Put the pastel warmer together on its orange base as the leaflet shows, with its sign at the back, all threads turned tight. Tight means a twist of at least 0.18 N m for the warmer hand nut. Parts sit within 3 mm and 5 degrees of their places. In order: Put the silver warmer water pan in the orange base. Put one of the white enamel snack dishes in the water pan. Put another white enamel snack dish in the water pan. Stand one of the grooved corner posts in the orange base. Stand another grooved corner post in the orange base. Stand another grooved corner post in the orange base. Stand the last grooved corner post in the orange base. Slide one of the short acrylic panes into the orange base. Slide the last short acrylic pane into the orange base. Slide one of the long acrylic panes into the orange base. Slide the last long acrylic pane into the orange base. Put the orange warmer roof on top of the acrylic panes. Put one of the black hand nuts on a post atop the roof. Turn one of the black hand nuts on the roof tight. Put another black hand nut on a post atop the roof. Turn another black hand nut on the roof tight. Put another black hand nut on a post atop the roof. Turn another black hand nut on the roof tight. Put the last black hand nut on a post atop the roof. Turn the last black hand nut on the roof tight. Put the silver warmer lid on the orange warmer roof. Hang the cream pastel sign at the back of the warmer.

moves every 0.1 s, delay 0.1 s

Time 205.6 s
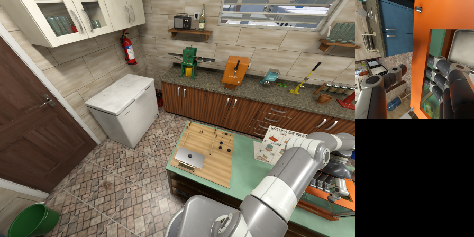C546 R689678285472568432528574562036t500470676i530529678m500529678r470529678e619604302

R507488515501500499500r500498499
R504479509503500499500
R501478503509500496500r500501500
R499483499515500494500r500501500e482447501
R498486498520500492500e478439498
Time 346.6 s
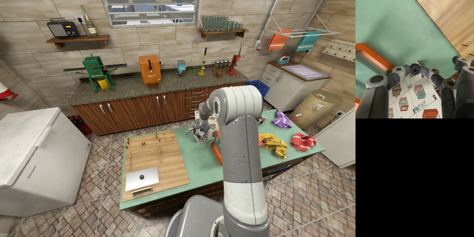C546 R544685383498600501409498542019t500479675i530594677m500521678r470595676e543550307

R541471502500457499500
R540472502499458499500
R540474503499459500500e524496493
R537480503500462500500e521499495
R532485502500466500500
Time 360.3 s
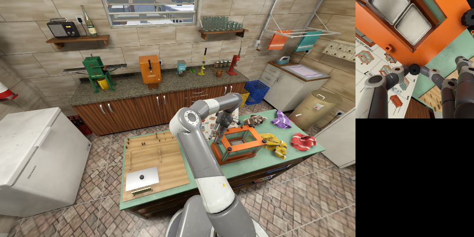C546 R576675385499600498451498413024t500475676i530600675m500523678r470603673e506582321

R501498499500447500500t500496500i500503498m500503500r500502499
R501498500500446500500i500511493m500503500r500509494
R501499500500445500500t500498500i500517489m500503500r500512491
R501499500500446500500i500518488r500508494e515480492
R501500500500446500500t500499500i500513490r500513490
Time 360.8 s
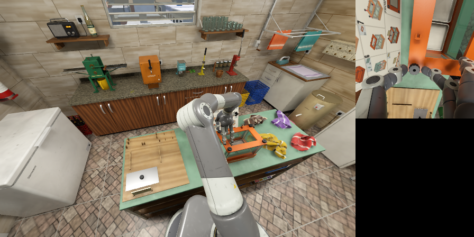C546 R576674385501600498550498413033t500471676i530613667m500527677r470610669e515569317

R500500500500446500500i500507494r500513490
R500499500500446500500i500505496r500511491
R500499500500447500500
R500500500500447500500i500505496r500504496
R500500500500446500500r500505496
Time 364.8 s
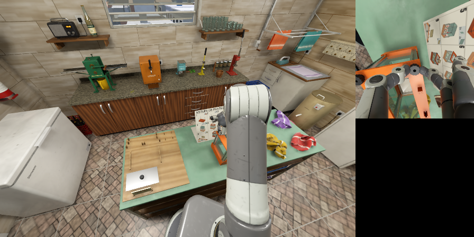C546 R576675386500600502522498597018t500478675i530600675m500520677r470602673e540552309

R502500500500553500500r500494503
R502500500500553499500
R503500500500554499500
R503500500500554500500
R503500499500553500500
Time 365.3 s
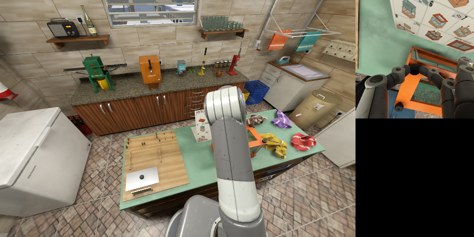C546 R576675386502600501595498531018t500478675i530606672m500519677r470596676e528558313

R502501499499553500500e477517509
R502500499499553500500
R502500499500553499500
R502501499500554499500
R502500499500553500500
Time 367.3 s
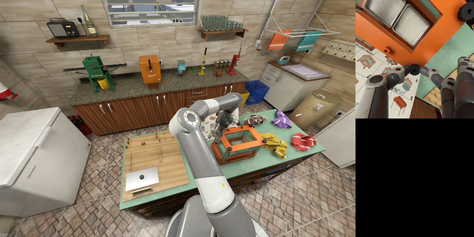C546 R576675385499600499440498420021t500477676i530606672m500521678r470596676e505584322

R501499500500452500500t500496500m500503500
R500499500500446500500t500495500i500509494m500505500r500514492
R500499500500445500500t500495500i500513490r500517490
R500498500500445500500t500497500i500512491r500517490
R500499500500446500500r500516489
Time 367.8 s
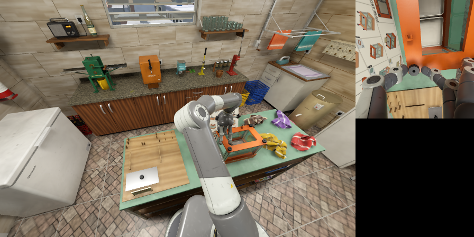C546 R576675385500600498528498404033t500471676i530615665m500527677r470609669e513571318

R500500500500446500500i500505496m500501501r500513490
R500499500500446500500i500505496
R500499500500446500500i500505496e518482493
R501499500500446500500i500505496r500503497
R501500500500446500500i500505496
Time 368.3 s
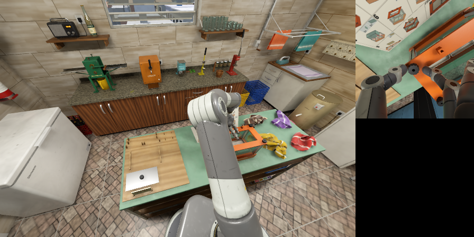C546 R576675385502600499597498477035t500470676i530621661m500528678r470622660e524561314

R500500500500446500500r500504497
R500500500500446501500r500504496
R500499500500446501500r500503497e521489494
R500499500500445500500
R499500500500446500500
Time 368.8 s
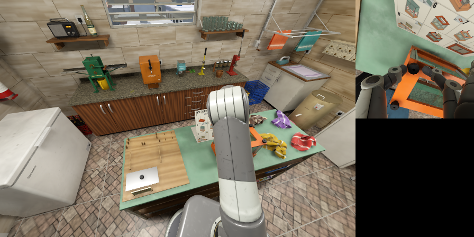C546 R576675386501600501569498573035t500470676i530624657m500528678r470625657e535554310

R500500500500446500500
R500500500500446500500
R500499500500446501500
R500500500500446501500e519497496
R500500500500446500500
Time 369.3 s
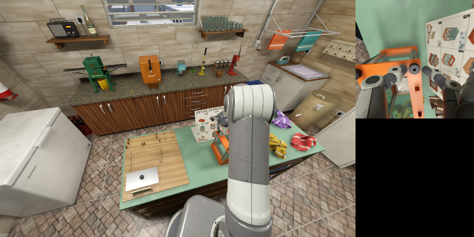C546 R576675386499600502471498596035t500470676i530625657m500528678r470625657e548551308

R500500499500446500500
R500499499500446500500
R500500499500447500500
R500500500500457500500
R500500500500470500500
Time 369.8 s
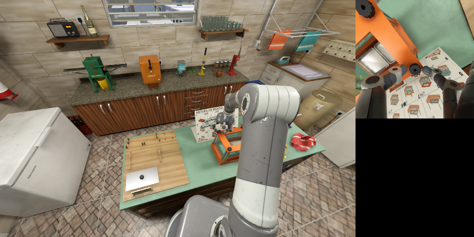C546 R576675385498600500403498525035t500470676i530625657m500528678r470625657e557550306

R500500500500485500500
hold
hold
R500501500500500501500t500504500m500495500
Rt500511500m500489500
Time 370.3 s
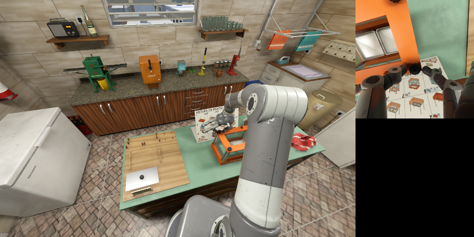C546 R576675385498600500400498505035t500470676i530625657m500528678r470625657e559550306

R500501500t500506499i500498502m500490497r500498502
R500501500500501500500t500502500i500500499m500497499r500500501
R500501500500504500500t500501500m500496499
R500500500500508500500t500512496i500498502m500482494r500497503
R500500500500516500500t500522492i500497503m500468486r500494505e491500502
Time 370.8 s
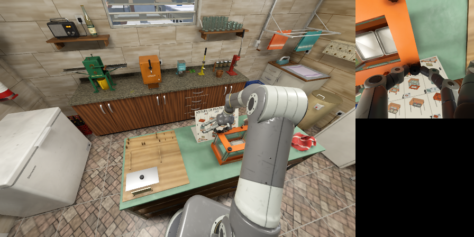C546 R576675385497600500400497509022t500476676i530621660m500521678r470624657e558550306

R501500500500526500500t500526488i500494505m500461480r500491507
R500500500500539500500i500492506m500462480r500491507
R500500500500550500500i500491506r500492506
R500500501499554500500t500524489i500493505r500492505
R501500501499555500500i500492505r500492505
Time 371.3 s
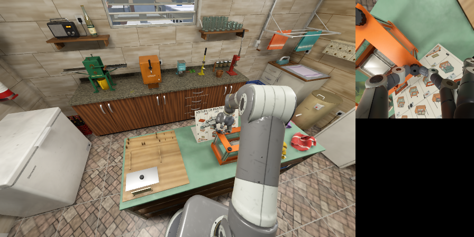C546 R576675386498600502429497571017t500479675i530611668m500519677r470613667e551550307

R501500501500555499500i500492505r500492505
R501500501500555499500i500494504r500492505e476504504
R501500501500555500500i500495503r500492504
R501500501500555500500
R502500500500555499500i500499500r500496502
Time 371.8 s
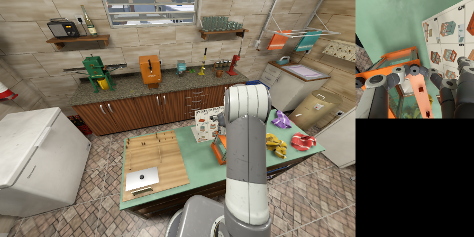C546 R576675386500600502527498596017t500478675i530603673m500519677r470600674e540552310

R502500500499555499500i500499500r500496502
R502500500500555500500e475512508
R502500500500555500500i500497501r500497501
R502500500500555500500t500525489i500496502
R502500499500555500500
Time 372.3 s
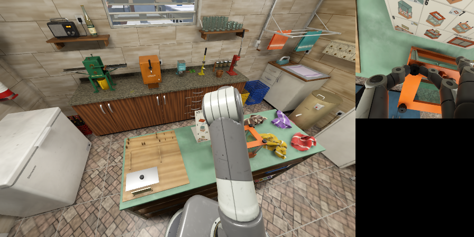C546 R576675386502600501597498524017t500478675i530600674m500519677r470595676e526559313

R502500499499555500500i500496502m500463481
R501500499499555500500
R501500499500555499500e478521509
R501500499500555499500
R501500499500555500500
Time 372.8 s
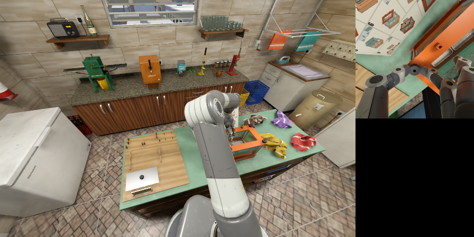C546 R576675385502600499568498427017t500478675i530596676m500519677r470595676e515569317

R501500499500554500500
R501500499500550500500e485524508
R500500499500546500500
R500500499500540500500
R500500499500535500500
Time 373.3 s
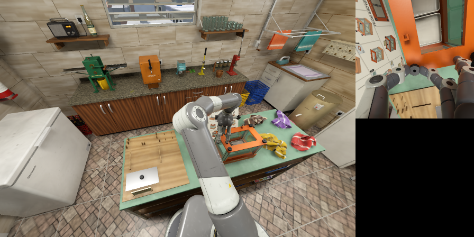C546 R576675385500600498481498402018t500478675i530595676m500519678r470595676e507581321

R500500499500530500500t500524489i500499500m500464481
R500500499500525501500
R500500500500520501500
R498500501500515500500
R495500502500507500500
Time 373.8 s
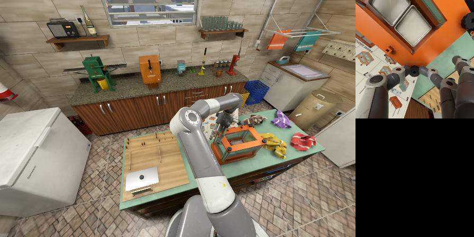C546 R576675385499600498438498422016t500479675i530594676m500519678r470595676e504586323

hold
R496500503500500501500
hold
hold
R499500501500500500500
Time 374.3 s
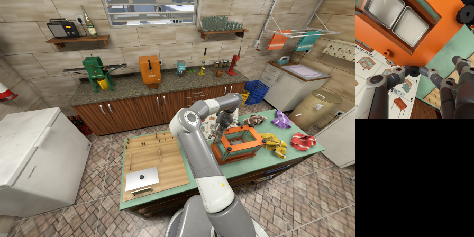C546 R577675385499600497434497425016t500479675i530594676m500519678r470595676e504587323

hold
hold
R498500501
R500500500500500500500
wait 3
R500500500500500500500
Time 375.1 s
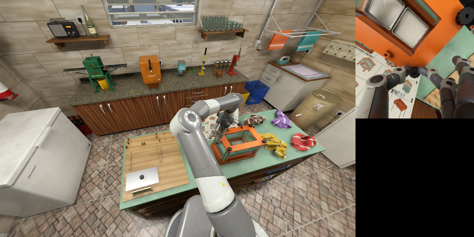C546 R578675384499600497434497425014t500480674i530594676m500517677r470595676e505587323

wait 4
R496500503501498500500t500512496m500480492
R493500504501497501500t500501500m500498500
R493500504501495501500t500499500m500501500
R494501504501494501500t500498500m500502500
R494501504t500497499m500502499
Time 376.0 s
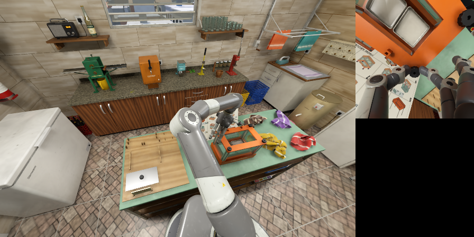C546 R576675385499600498438498421021t500477675i530594676m500521678r470595676e505586322

R497500502500498500500t500494499i500507497m500505499r500507497
Rt500493500i500518490m500506499r500516491
Rt500492501i500520489m500507500r500517491
R501500499t500501501i500524483m500497501r500524483
Rt500510501i500516488m500490501r500517487
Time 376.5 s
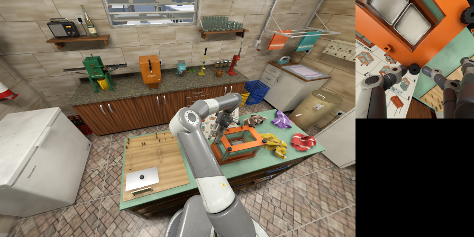C546 R576675385499600498440498420035t500470675i530615665m500528678r470613666e505586322

R501500499
R501500499t500502500i500503497m500496499
Rt500508496i500498502m500484493r500497503
Rt500517492i500494505m500471485r500494505
Rt500524489i500493506m500464481r500493506
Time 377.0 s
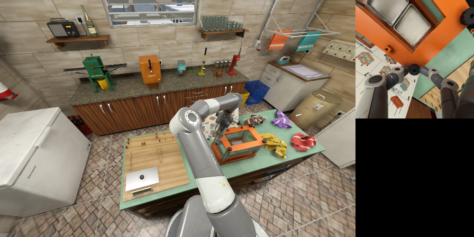C546 R576675385499600498440498420020t500477675i530623659m500520677r470622660e505585322

R501500500500504500500i500492506m500464481r500492506
R501499500500509500500t500524490i500492506m500463481r500492506
R501499500500513500500i500492506r500492506
R501499500500517500500i500492505r500492505
R500499500500518500500i500492505r500492505
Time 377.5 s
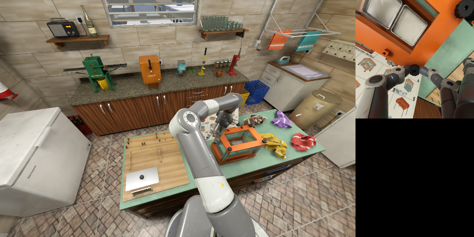C546 R576675385498600498425498434017t500478674i530611668m500519677r470610668e504588323

R500499500500516500500i500492505r500492505
R500499500500513500500i500492505r500492505
R500499500500510500500i500493504r500492504
R500499500501506500500
hold
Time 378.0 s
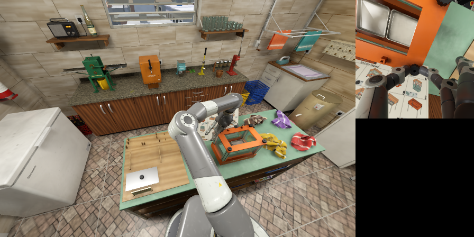C546 R576675385498600499413498451017t500478674i530600675m500519677r470598675e502591323

R501499500500501500500i500498501r500496501
hold
hold
R500499500500507500500
R500500500500513500500
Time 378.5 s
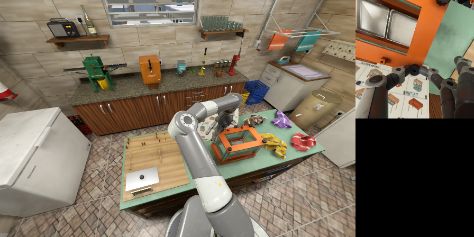C546 R576675385498600499411498454018t500478674i530598675m500519677r470594676e502592324

R500500500500514500500
R500500500500513500500
R501500500500509500500
hold
R500500501
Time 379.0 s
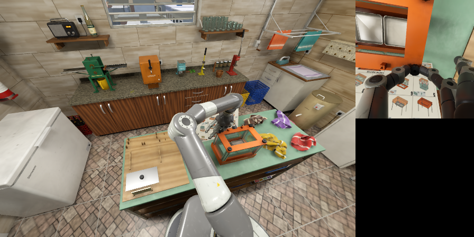C546 R576675385498600499405497470018t500478675i530598675m500520677r470594676e502594324

hold
R500500500500500500500
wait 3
R500500501t500520492m500468485
R500500501500500500500t500508497m500486495
R500500501501497500500t500499500m500500501
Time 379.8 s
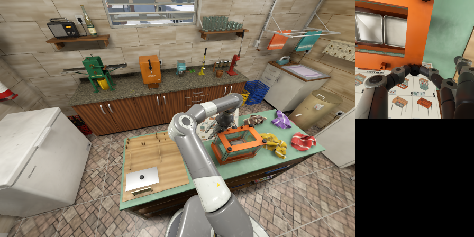C546 R576675385498600499405497469019t500478675i530598675m500520677r470594676e502594324

R500500501501495499500t500498500m500502500
Rt500497500m500502500
Rt500496500m500503499
Rt500494500i500511494m500505499r500512494
Rt500496501i500516490m500506500r500517491
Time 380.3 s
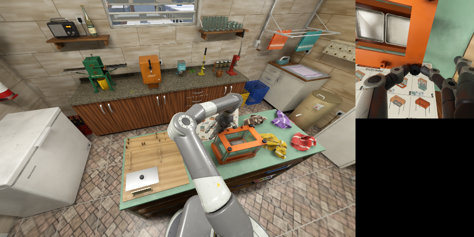C546 R576675385498600500407498464026t500474675i530598675m500524678r470594676e501593324

R500498499i500520487m500504501r500522488
R498488499500499500500t500499501i500516488r500515490
R494477497500496500500t500499500i500511491r500513491
R484477492500490500500i500506495r500507494
R473485487499484500500t500496500m500503500r500509492
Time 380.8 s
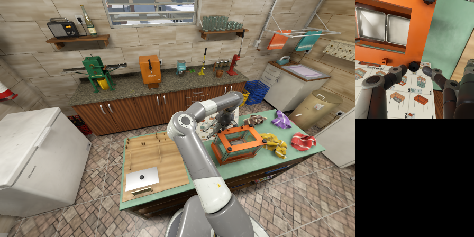C546 R574669384499600500408499460035t500470676i530619662m500528678r470618663e499587320

R462495483499478500500r500505496
R455504480500473500500i500504497r500504497
R453511477500471500500
R453515477499472500500
R454517478499472500500
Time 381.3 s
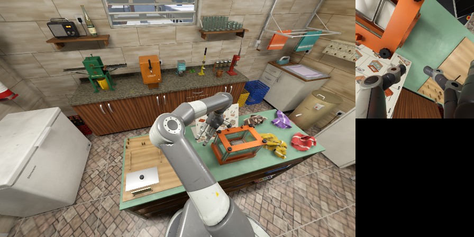C546 R552669374499600500437499423041t500467676i530624658m500531678r470624658e484578304

R454518478499471500500
R454517478499472500500
R453517478499472500500
R453517478500472500500
R453517478500472501500
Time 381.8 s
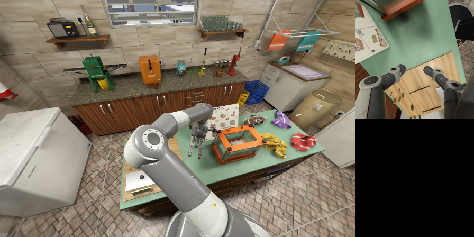C546 R526679362500600498487498401041t500467676i530625657m500531678r470624658e473574285

R454516478500472501500
R455516479500472500500
R454516478500473500500
R453517478500473500500
R454517478500472500500e491500475
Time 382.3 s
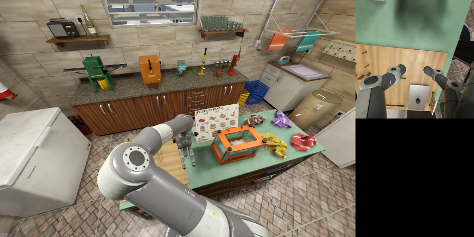C546 R500689349501600499539499408041t500467676i530625657m500531678r470624658e467571269

R454516478500472501500e493500477
R453516478500472501500
R455516479500473501500e500494485
R455517478500473501500e508486495
R454517478500472501500e514481503
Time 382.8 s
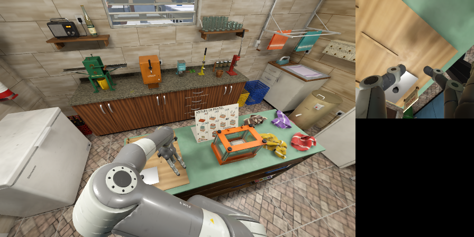C546 R475698337501600499581499442041t500467676i530625657m500531678r470624658e466568260

R454516479500472501500e514484508
R453515479500472501500e507492506
R453515479500473501500e498502499
R455516478500473500500e493508496
R459516480500475500500e495507501
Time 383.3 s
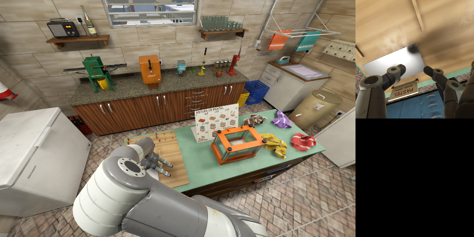C546 R449707325501600500600499492041t500467676i530625657m500531678r470624658e467567261

R463513483500478501500e497506504
R473510487500483502500
R481507491500488501500
R490503495
R497500498500499501500
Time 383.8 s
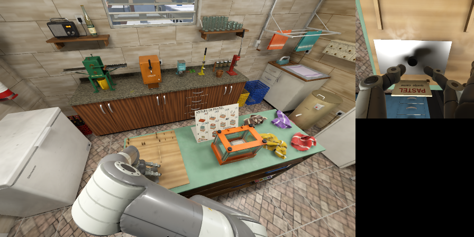C546 R433713318501600500597499525041t500467676i530625657m500531678r470624658e465570261

hold
hold
hold
R500500500
R500506502
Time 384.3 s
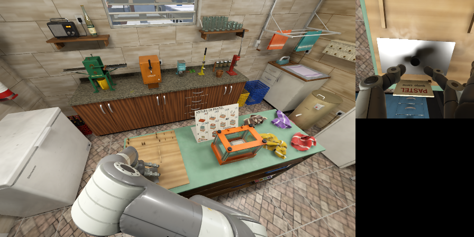C546 R433713318500600500597500525041t500467676i530625657m500531678r470624658e466569261

R499517504
R498523504
R498522502
R501514500
R501506499
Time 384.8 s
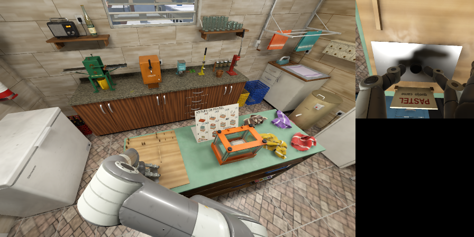C546 R433722319500600500597500525041t500467676i530625657m500531678r470624658e462576265

hold
hold
R500499500t500508500m500491500
Rt500512500m500487500
Rt500509500m500492500
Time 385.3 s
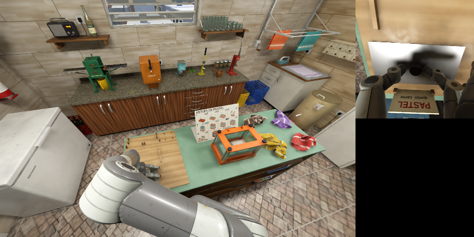C546 R433723319500600500597500525031t500472676i530625657m500526679r470624658e462576265

Rt500506498i500498502m500490496r500499500
Rt500512494i500493506m500479490r500496503
Rt500521491m500466483r500493506
Rt500523490i500492506m500465482r500493506
Rt500523490i500492506m500465482r500494504
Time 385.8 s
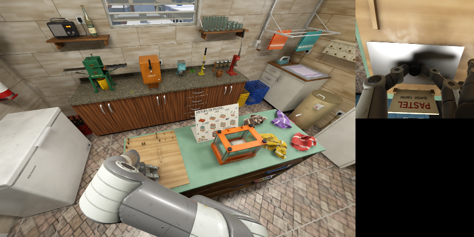C546 R433723319500600500597500525023t500475675i530618663m500522677r470615665e462577265

Rt500526489i500492506m500462481r500494504
Ri500492505r500495503
Ri500492505r500493504
Ri500492505r500493504
Ri500492505r500493504
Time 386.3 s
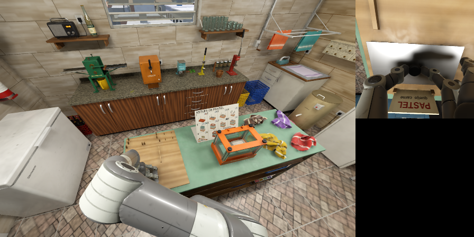C546 R433723319500600500597500525023t500476675i530606670m500522677r470605671e462577265

R501498500i500492505r500494503
Ri500494503r500495503
hold
Ri500498501r500496502
Ri500497501r500498500
R501497500
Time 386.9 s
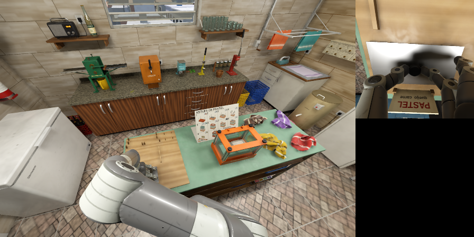C546 R433723319500600500597500525023t500476675i530598675m500522677r470598676e462576265

R504489501r500498500
R509481502
R521478506
R534479511
R543479514
